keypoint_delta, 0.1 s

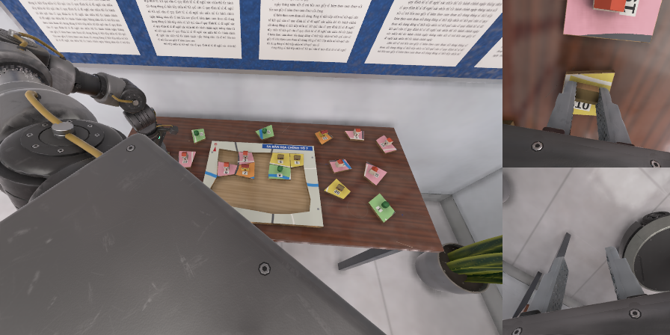R 606 588 -122, 0 100 0, -69 0 -73, 44. L -356 684 502, -1 100 1, -9 1 -100, 23. Base. Head 40 57. Camera 1470, 0 84 54, 100 0 0

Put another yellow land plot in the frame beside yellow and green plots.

R500500500 L501483499501499509499499493 B500500500
